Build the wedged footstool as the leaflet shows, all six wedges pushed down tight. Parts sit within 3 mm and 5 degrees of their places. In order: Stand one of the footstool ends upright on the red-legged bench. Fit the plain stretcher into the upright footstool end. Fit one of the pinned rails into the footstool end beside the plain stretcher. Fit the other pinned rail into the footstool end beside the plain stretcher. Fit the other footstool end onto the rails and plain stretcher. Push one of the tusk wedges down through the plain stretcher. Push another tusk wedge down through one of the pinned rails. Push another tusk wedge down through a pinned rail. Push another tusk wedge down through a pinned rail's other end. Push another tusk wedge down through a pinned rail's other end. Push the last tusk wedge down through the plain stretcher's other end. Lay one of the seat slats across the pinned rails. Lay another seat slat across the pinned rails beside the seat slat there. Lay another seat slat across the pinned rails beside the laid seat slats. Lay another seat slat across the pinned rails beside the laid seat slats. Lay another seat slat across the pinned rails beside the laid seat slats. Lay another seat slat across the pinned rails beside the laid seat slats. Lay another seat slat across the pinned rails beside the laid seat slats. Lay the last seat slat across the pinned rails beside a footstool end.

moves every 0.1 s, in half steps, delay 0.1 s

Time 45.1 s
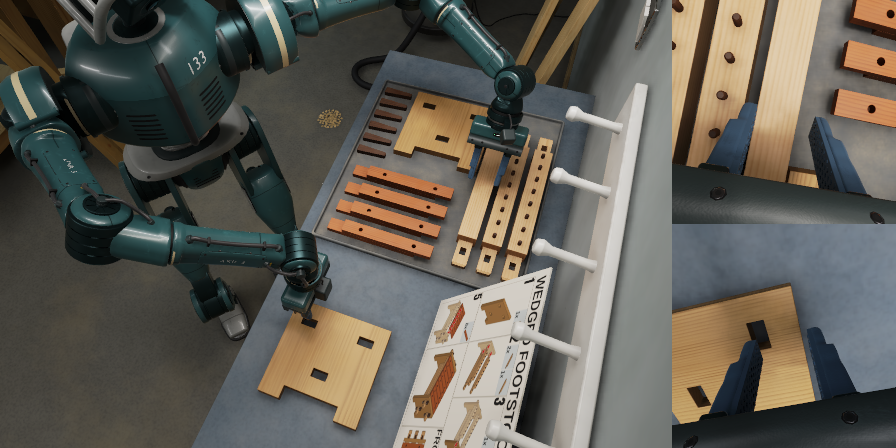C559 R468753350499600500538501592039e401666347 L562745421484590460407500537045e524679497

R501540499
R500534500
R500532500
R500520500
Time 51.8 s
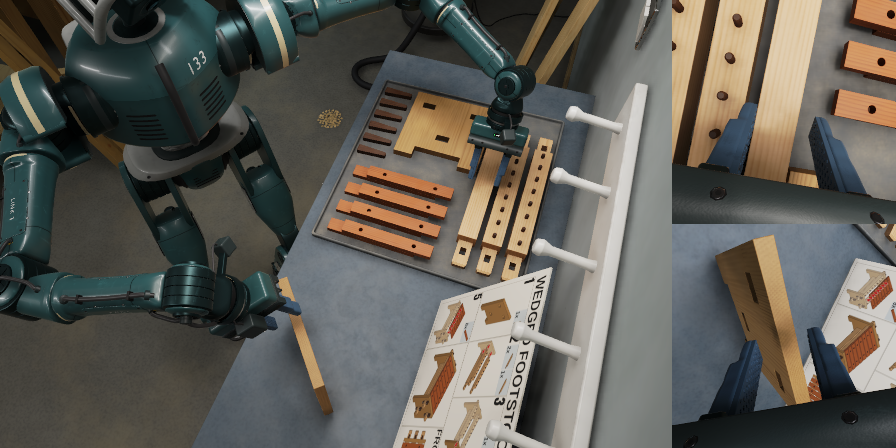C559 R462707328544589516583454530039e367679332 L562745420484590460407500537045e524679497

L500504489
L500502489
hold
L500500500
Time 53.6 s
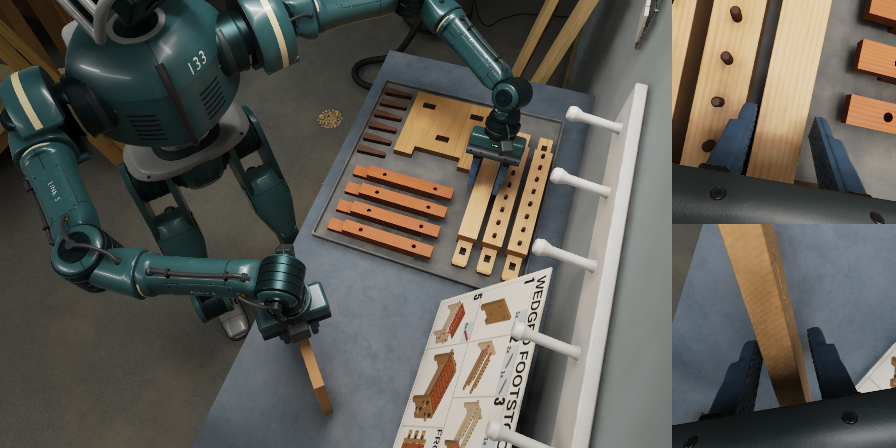C559 R466726326500600501594500533039e393677341 L562752419485591461407500537045e524682495

R500514500
hold
hold
R500500500 L500514500
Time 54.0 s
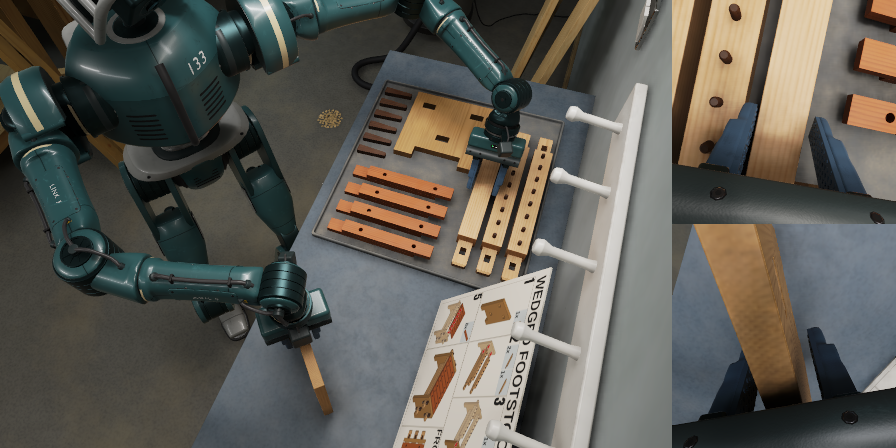C559 R466730327501600500594499533039e392678341 L562752419485591461407500537045e524682495

R500500500500500500461 L500526500500500500460
L500524500501500501460
L500508500500500500460
L500504500500500500490
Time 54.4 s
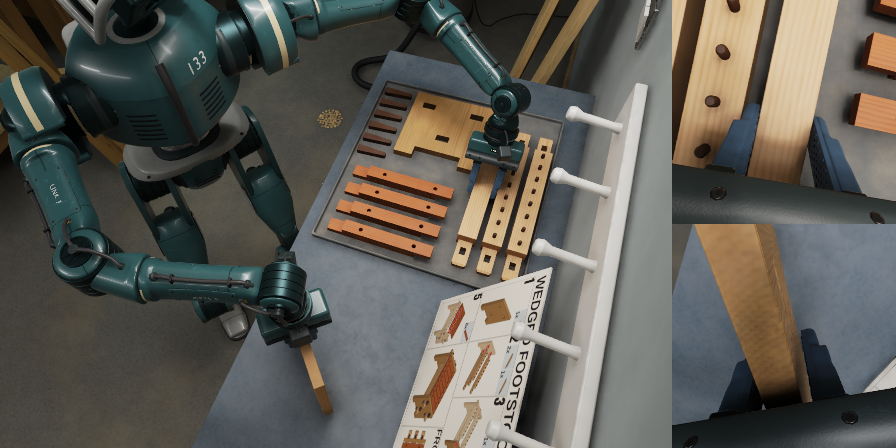C559 R466730327501600500594499533020e392678340 L563755419485591461407501537040e524684494

L500504500501500501490
L500504500501500501490
hold
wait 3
R500486497500512500500 L500482500
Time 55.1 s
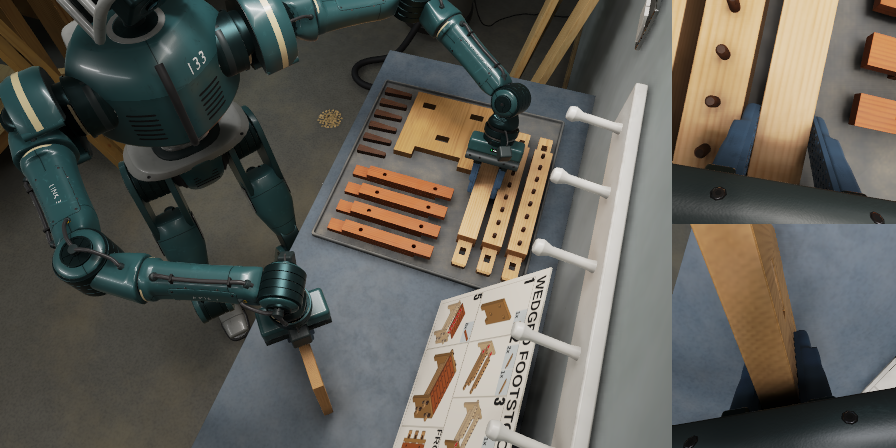C559 R466730327501600500594499533018e392678340 L563755419485591461407500537039e525684494

R499472496500526500500 L497458500500500500500
R497472494500540500500 L489440494497500500500
R496484493500550500500 L474442492
R497494492500554500500 L452458481
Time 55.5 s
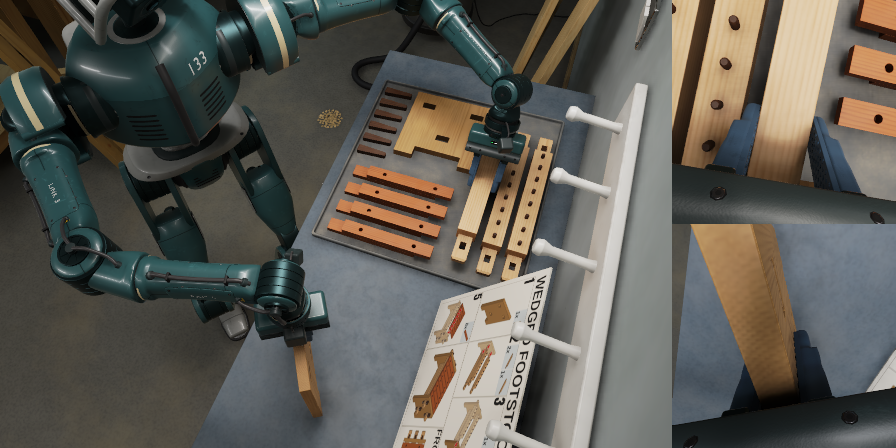C559 R466726325500600500600500507018e392676340 L560746418485590460407500536039e524679496

R497498492500554500500 L433472474
R494498492500554500500 L421482470
R494496492500554500500e497494497 L421486470
R497496492500554500500e499492499 L422490465
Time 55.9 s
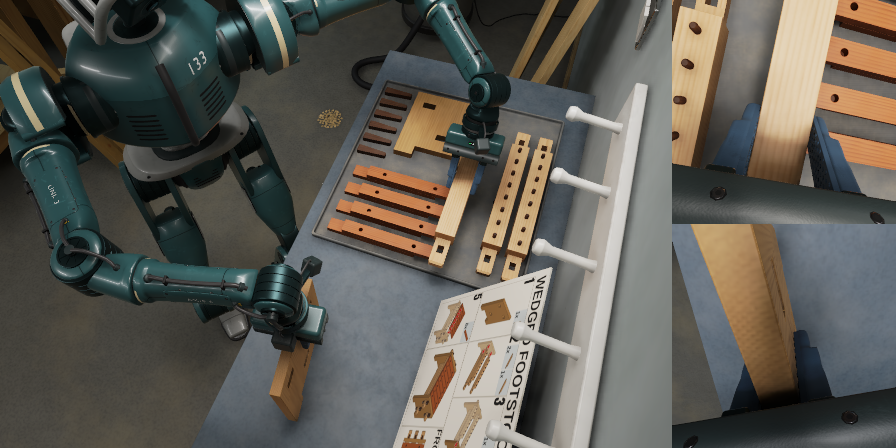C559 R465726324501600501596500472018e392677340 L547742412484590460407500536039e523676499

R497496492499554501500 L423492464
R496498493499554501500 L422494463
R494498492500554500500 L420498464
R494498492500556500500 L422498463
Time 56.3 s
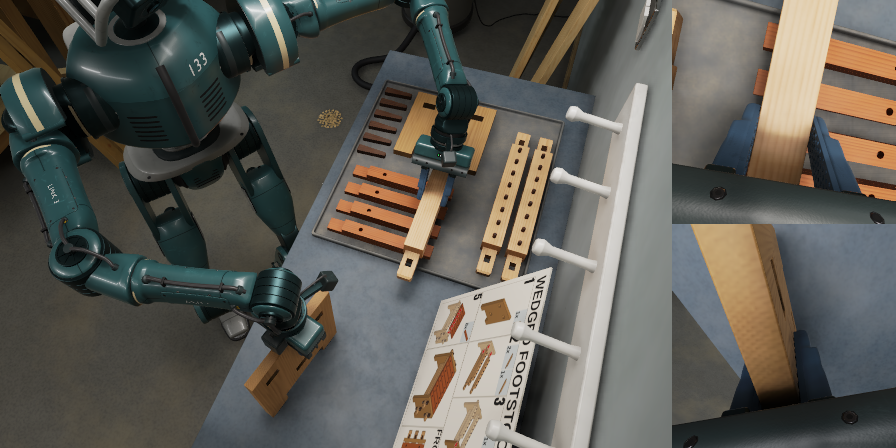C559 R464726322500600500574500433018e391676340 L528742403484590460407500536039e524679497

R494498492500556500500 L423498464497502500500
R496498493500554500500 L422496463e507530473
R496498493500554500500 L422498463e507536465
R497498492500554500500 L422498463e507542456
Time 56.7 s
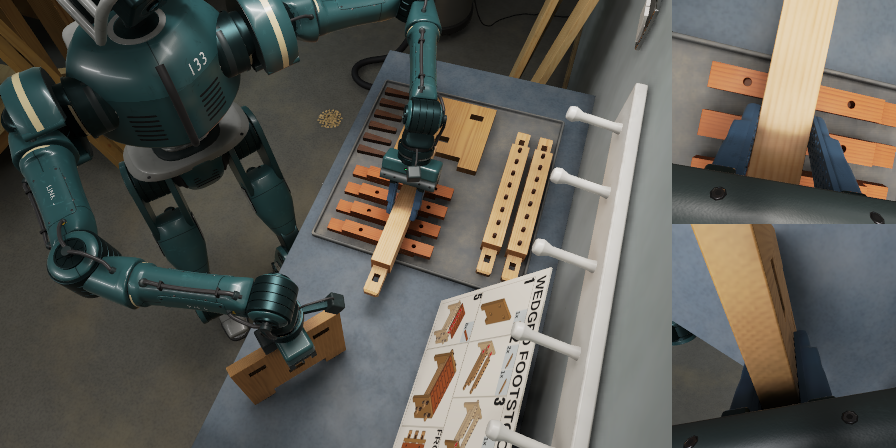C559 R463726320501600500542500409018e391676340 L512742395484590459407500537039e525686491

R497498492500554500500 L423500464
R496496493500554500500 L423496461
R494496492500556500500 L423496461
R494498492501556501500 L429498458
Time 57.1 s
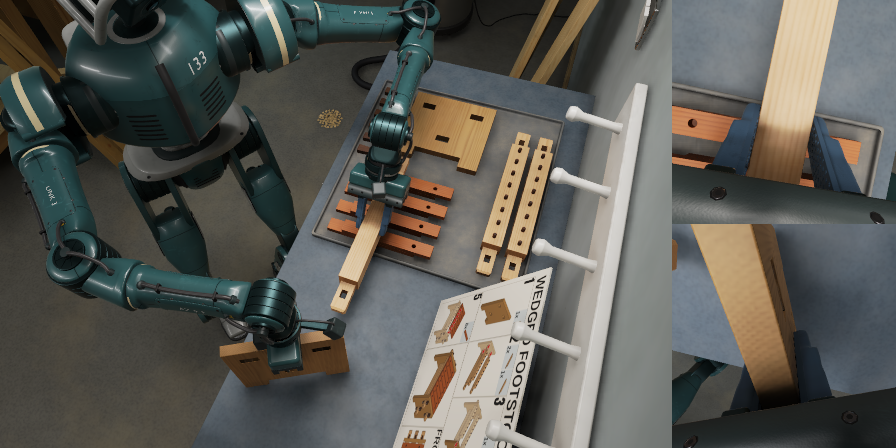C559 R463726318501600500502500400018e390677339 L496742386483590460407499538039e526697480

R496498493501554501500 L437498455
R497502494499548501500e500496500 L449498452499500501500
R497506494499542501500 L459496451
R497516497500526500500 L467496454
